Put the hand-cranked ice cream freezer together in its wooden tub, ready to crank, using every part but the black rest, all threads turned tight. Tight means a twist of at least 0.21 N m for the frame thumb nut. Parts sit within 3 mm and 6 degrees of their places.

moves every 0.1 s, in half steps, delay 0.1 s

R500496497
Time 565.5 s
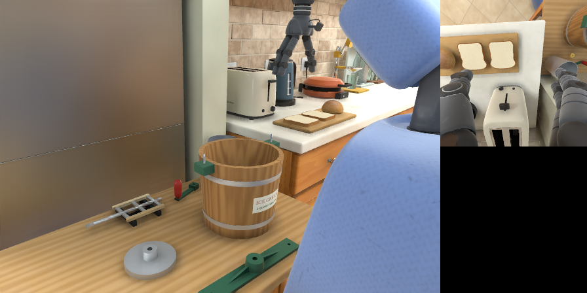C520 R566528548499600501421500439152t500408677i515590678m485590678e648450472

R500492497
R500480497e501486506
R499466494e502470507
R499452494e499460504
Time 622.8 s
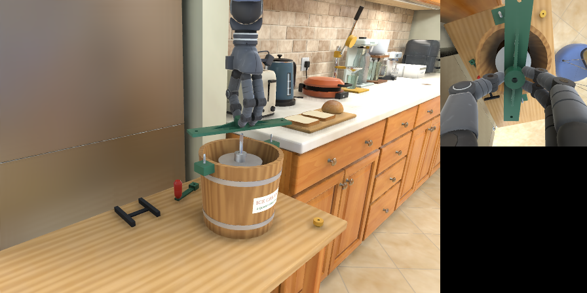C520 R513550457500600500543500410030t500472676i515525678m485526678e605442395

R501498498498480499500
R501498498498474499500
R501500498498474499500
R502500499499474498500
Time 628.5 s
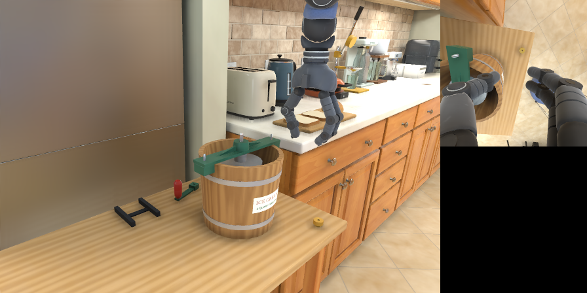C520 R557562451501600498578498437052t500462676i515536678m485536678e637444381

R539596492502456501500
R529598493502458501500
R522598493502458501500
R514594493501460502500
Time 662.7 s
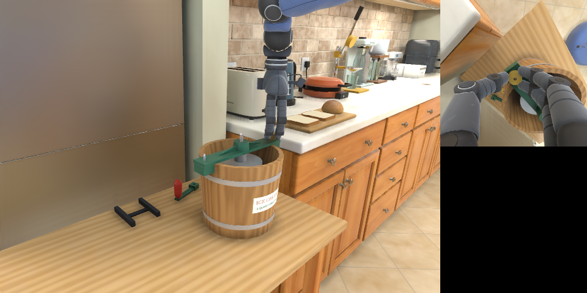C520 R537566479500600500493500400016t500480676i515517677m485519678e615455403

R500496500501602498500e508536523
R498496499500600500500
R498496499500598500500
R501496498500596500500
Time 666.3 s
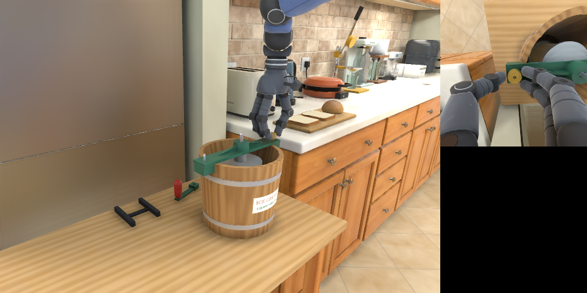C520 R536566479500600499425500434028t500474676i515524678m485524678e604441394

R499496498499398502500
R499496496500398500500
R501496496502398501500
R501496496501398502500
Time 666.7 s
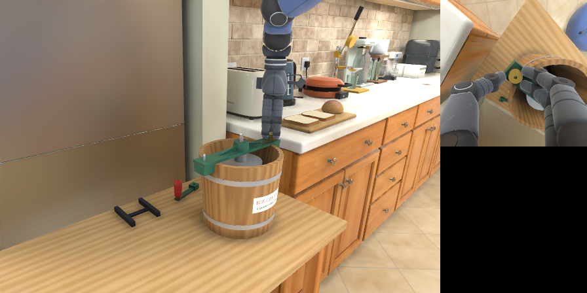C520 R536566479501600499493499400028t500474676i515524678m485524678e594434389

R501496496499398502500
R501496498499400502500
R499496496499404502500
R499496496499406502500e470496496
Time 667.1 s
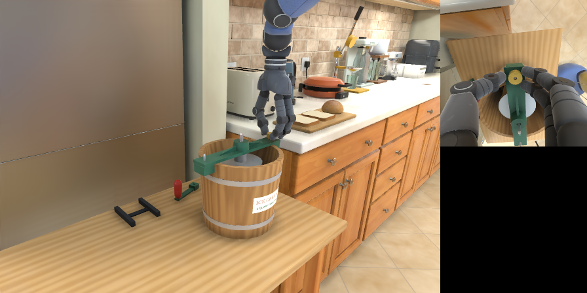C520 R536566479500600500564500423028t500474676i515524678m485524678e584428384

R502496494499408502500e488504505
R503496495499408502500e502508509
R501496496499408502500e503508511
R501496496500408500500e501508511
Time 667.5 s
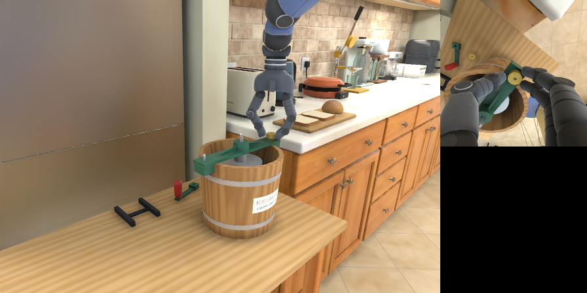C520 R536566479500600500599500483028t500474676i515524678m485524678e581427382

R501496496500406500500e499508510
R502496494499406502500e499508510
R502496494499406502500e499506510
R503496495500410500500e499508510
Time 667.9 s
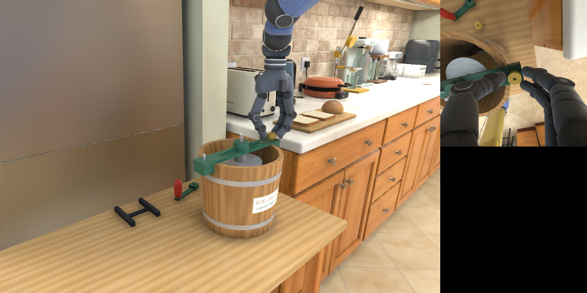C520 R535566478500600500586500551028t500474676i515524678m485524678e581427381

R503498497500440500500
R501498498500476500500
R501496498
hold
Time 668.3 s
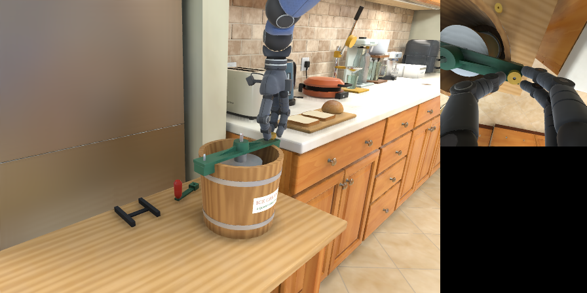C520 R536566478500600500555500584028t500474676i515524678m485524678e581426381

Rt500502500i500498500m500498500
R502496499t500504500i500495500m500496500e510512515
R504496501500504500500t500504500e520516520
R504498501500514500500t500504500i500495500m500496500e529522524
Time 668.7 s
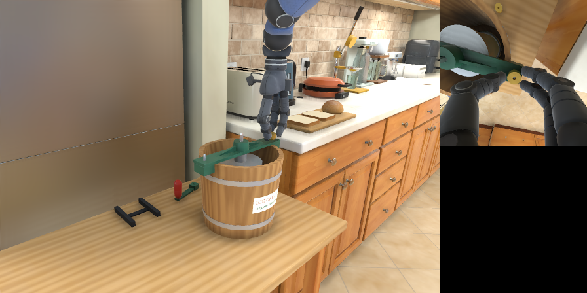C520 R536566478500600500555500584025t500475676i515523678m485523678e582427382

R502498499500524500500t500499500i500495500m500496500e540528529
R501496498502548501500i500495500m500496500e554536537
R501496498502576499500i500499500m500496500
R501498498501594498500i500501500m500496500
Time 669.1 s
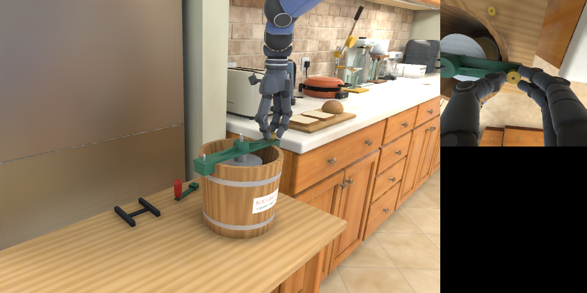C520 R536566478500600500571500570020t500475677i515517678m485518678e592431386

R499496498500602500500t500507498i500496499m500497499
R499496498500604500500t500516495i500488496m500490496
R501496496501604498500t500524490i500482492m500483492
R501496498501604498500t500523490i500483493m500482492
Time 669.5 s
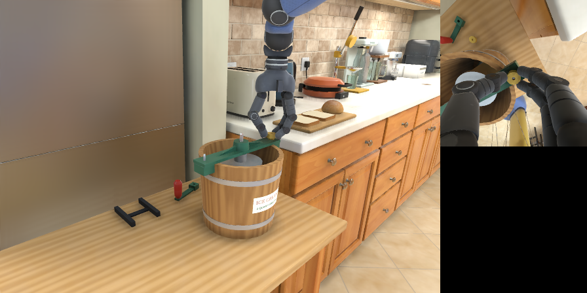C520 R536566478500600500600500494015t500478676i515514677m485516678e603440393

R501496498501604498500t500524490i500482493m500481492
R501494496500604500500t500523490
R501494498500604500500
R501494498501600498500
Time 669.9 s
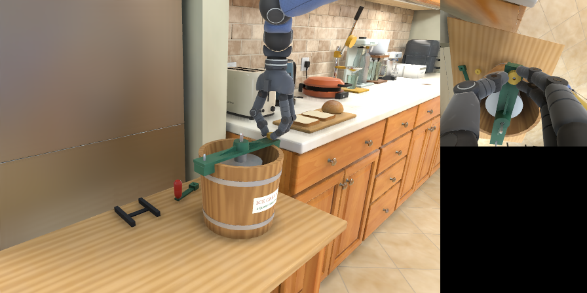C520 R536566478500600500573500432013t500479676i515514677m485516677e609446397

R499494498501592498500e508530523
R499494498501586498500
R499494498500590500500
R499494498502596501500
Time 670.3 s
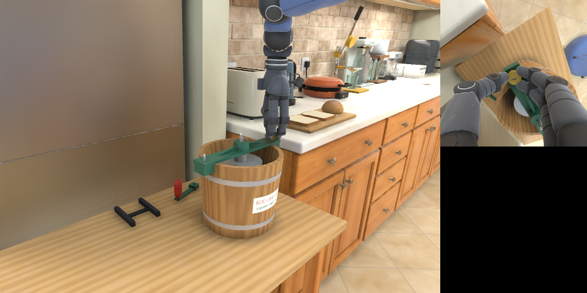C520 R536566478500600500511500401013t500479676i515514678m485516678e613453401

R499494498502598501500
R499494498501600498500
R498494499501600498500e505534522
R498494499502600501500
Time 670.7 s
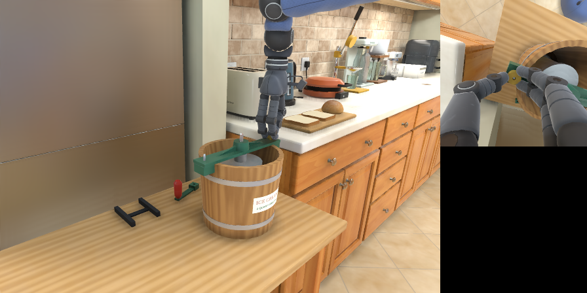C520 R537566478500600500441500419013t500479676i515514678m485516678e618461406

R498494499502600501500
R498494501500598500500
R498494501501596498500e488502505
R498494501502592499500e488490499
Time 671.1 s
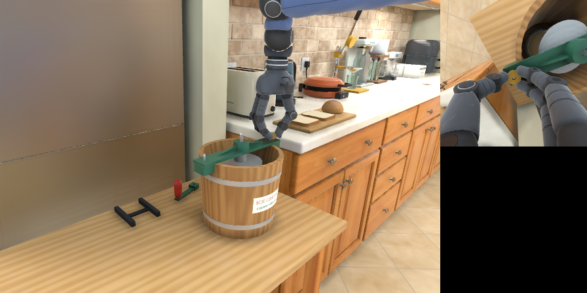C520 R537566478500600499402500481013t500479676i515514678m485515677e621468409

R498494501502582499500e491496502
R499494502502568501500e489486495
R499494502502560501500e481468485
R500494500502556501500e475460483
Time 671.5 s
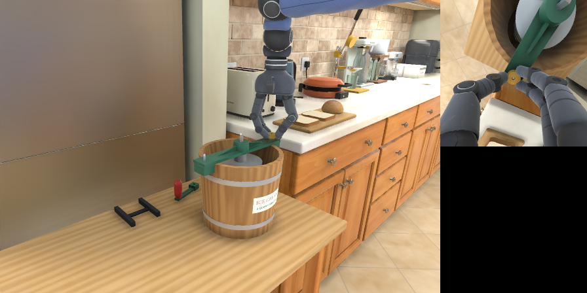C520 R536567478500600500409500542013t500478676i515513678m485515677e620465408

R502494501500554500500e474460483
R502494501500554500500e474464483
R502494501502556501500e481474487
R502494501502556501500
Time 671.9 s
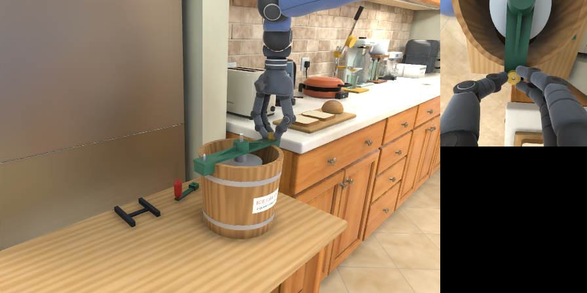C520 R536566478500600499438501579013t500478676i515513678m485515677e615455403

R502494501502556501500
R502494501500556500500e503518513
R502494501500548500500e491502504
hold
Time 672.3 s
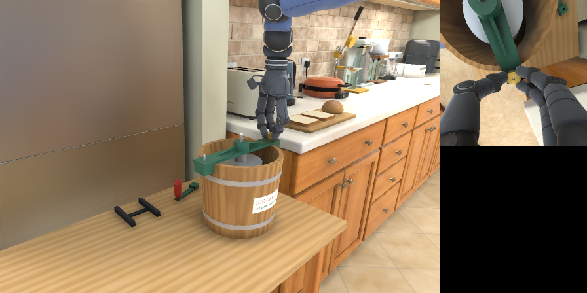C520 R536566478500600499471500596013t500478676i515513678m485515677e616457404

R502494501502506501500i500484492m500483493
R502494501
hold
R502494499t500515494i500490496m500490496
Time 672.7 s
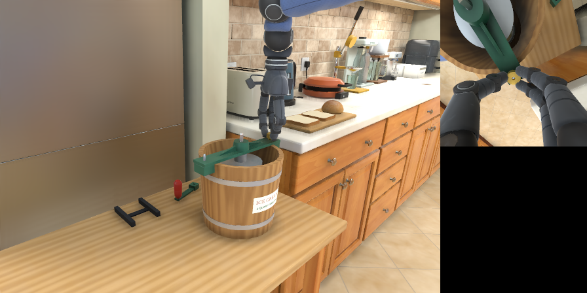C520 R536567478500600500482500598013t500478676i515513677m485515677e616457403

R503492497t500503499i500498499m500498499
R503492497501494498500t500499500i500501500m500501500
R503492497501484498500t500497500i500502500m500502500
R503494497500466500500t500497500i500503500m500503500
R503496497499434502500t500496500i500506500m500507500e482480491
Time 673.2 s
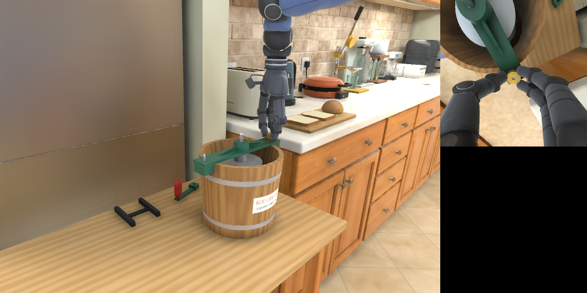C520 R536566478500600500477500597018t500476677i515516678m485517678e616456403

R503496497499408502500i500509500m500507500
R502496499500398500500t500499500i500509500m500505500
R502498499500398500500t500501500i500505500e467468485
R502496501499398502500i500501500
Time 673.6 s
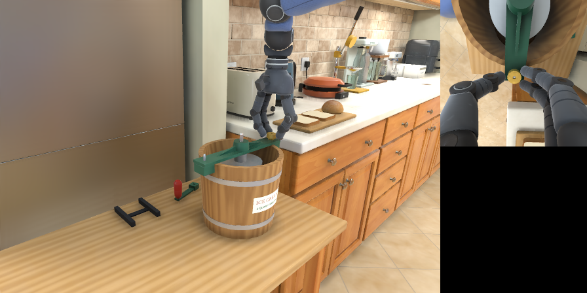C520 R537566478500600500425500566029t500472677i515524678m485524678e611449399

R502494499499398502500
R502496499499398502500e461470482
R502496499499398502500i500499500
R500496500502398501500
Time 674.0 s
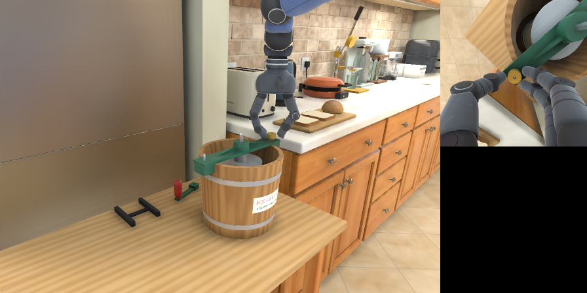C520 R537566479500600499401500485029t500474677i515525678m485524678e602439392

R500496500501398502500e457474484
R501498498499398502500
R501496498499398502500
R501496498499400502500
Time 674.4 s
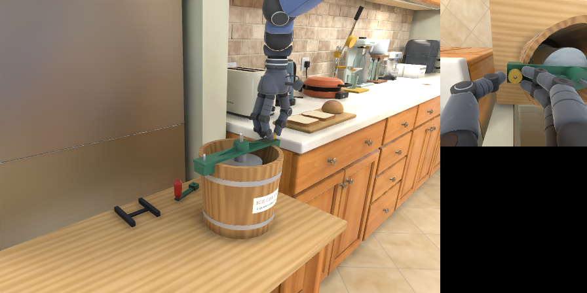C520 R536566479500600500432500426028t500474677i515525678m485524678e595434388

R501496498501400502500e448480484
R499496498502398501500
R499496496502398501500
R499496496499402502500e479500501
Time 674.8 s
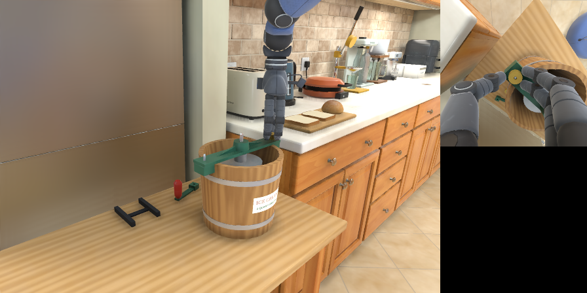C520 R536566479500600500503500400028t500474677i515525678m485524678e583428383

R501496496499404502500e499510510
R501498496499406502500e503510511
R501498496499406502500e499508510
R499496496500406500500e499508512
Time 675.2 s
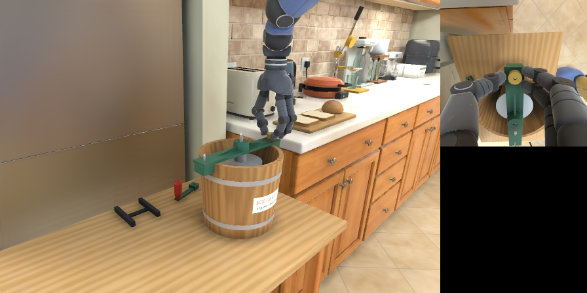C520 R536566479500600500569500427028t500474677i515525678m485524678e581427382

R500496494500410500500e499508510
R501496496500440500500
R503496497500476500500
hold
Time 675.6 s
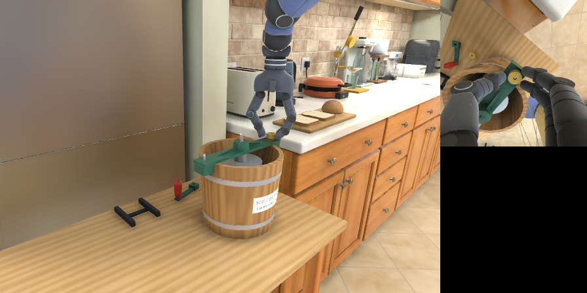C520 R536566479500600500598500480028t500474677i515525678m485524678e580426381

hold
Rt500502500i500498500m500498500e514514518
R502496499500502500500t500505500i500495500m500495500
R504498499500504500500e520516520
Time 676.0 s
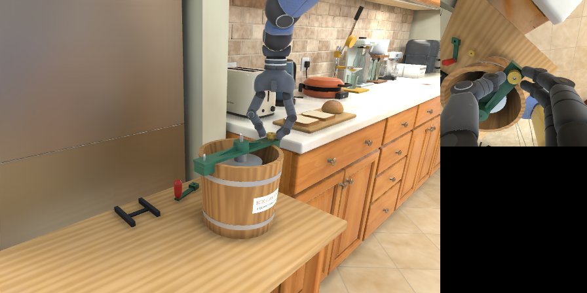C520 R536566478500600500598500482028t500474677i515524678m485524678e581427382

R503496497500506500500t500505500i500495500m500495500e522518520
R501496496500510500500t500499500i500495500m500495500e522518520
R501496498500512500500i500495500m500495500e521520522
R502496499500518500500i500495500m500500499e528524526
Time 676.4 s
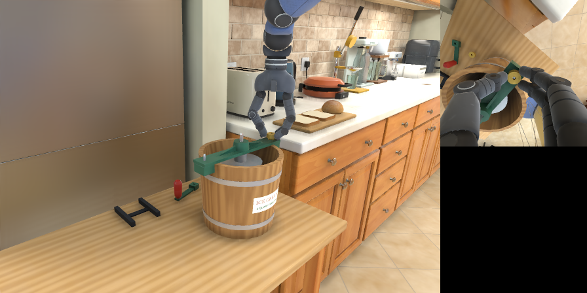C520 R536566478500600500597500477020t500477677i515519678m485519678e587429384

R501498498500526500500t500511497i500495498m500494498e539532533
R499498498500540500500t500521493i500488495m500487495e559550544
R499496498501552498500t500527488i500483492m500480492e572568556
R501496498501556498500t500519492i500486494m500485494e561566551
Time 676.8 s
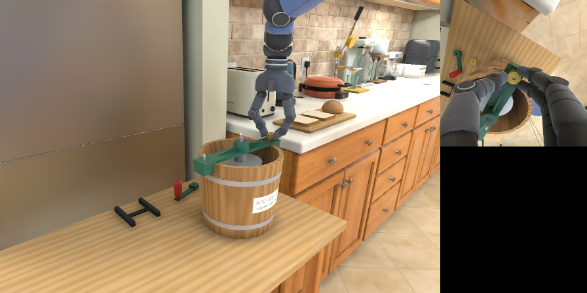C520 R536566479500600500591500458015t500479676i515515678m485517678e597435389

R501496496501556498500
R501494496501558498500t500520491i500485493m500484493
R499496496500558500500t500523489i500483492m500482492
R501496498500558500500
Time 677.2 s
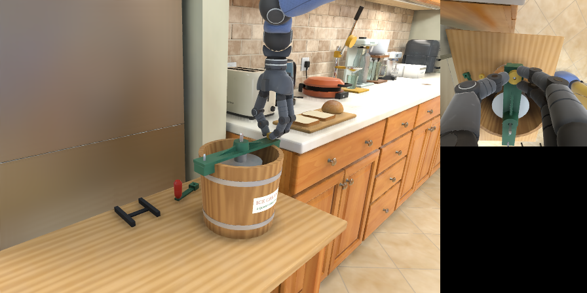C520 R536566479500600500565500424013t500480676i515515677m485517677e607444396

R501494498500556500500
R499494496500544500500t500522490i500484493
R499494496500528500500
R501496498500490500500
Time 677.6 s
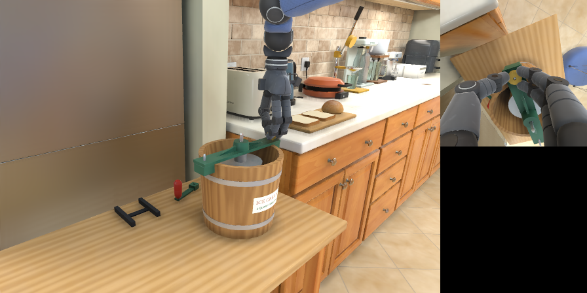C520 R536566479500600500531500405013t500480676i515514677m485517677e611449399

hold
hold
hold
hold
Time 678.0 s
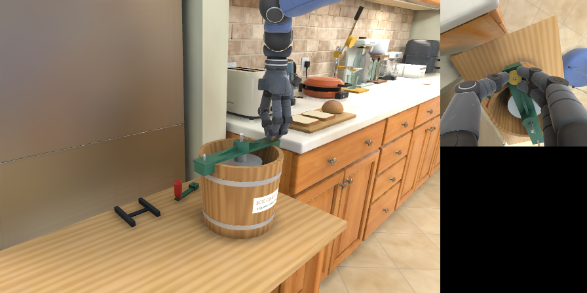C520 R536566479500600500535500407013t500481676i515515677m485517677e610448399

Rt500514495i500490496m500488496
R501494496t500502499i500498499m500498499
Rt500499500i500501500m500501500
Rt500498500i500502500m500502500
Rt500497500i500503500m500503500
R501492498t500494500i500508500m500506500
R501474498t500492500i500511500m500508500
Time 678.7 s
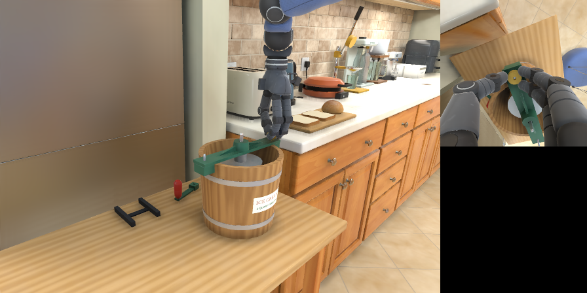C520 R536566479500600500535500406020t500477676i515518678m485521678e610448398

R501450496500498500500t500495500i500511500m500506500
R501426496502488501500t500498500i500505500
R501410498500476500500
R501398498499464502500e477470477
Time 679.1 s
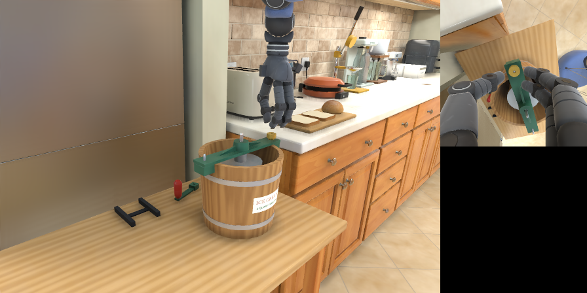C520 R536555479500600500541500409034t500471676i515528678m485527678e609443394

R499394498499456502500e475472477
R500394500498450501500e458462470
R496392501498450501500e447462474
R485392500498450501500e434464474
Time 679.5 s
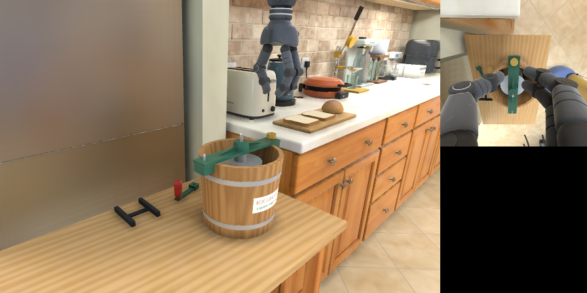C520 R536532479499600499569500428034t500471676i515528678m485527678e603434386

R477398502498450501500
R455416507498450501500e391472482
R431440509498450501500e392498511
R420490514498450499500e409520532
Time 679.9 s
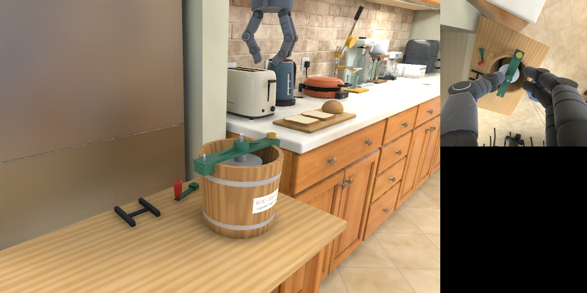C520 R528512480498600497591500459034t500471676i515528678m485527678e586425379

R419538516498450499500
R429568512498448501500
R438578508497448503500e472546553
R447584505498450501500e482554561
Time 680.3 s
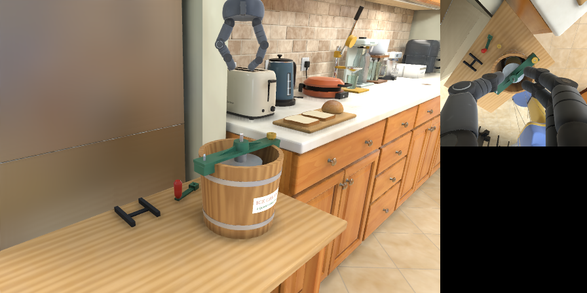C520 R511521484501600494600499496034t500471676i515528678m485527678e570429384

R453590506499452502500e486558562
R455592505499452502500e482552553
R460594504498450501500e474548545
R464594503499452502500e471542538
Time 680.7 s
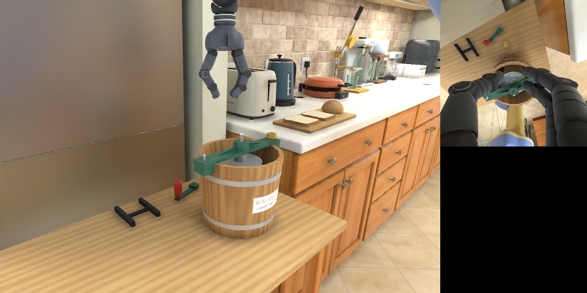C520 R500541486503600493594499533034t500471676i515528678m485527678e565439395

R470598503499460502500e474544537
R475598502499476502500e482550543
R477598500e491556549
R479600501501498502500e495560550
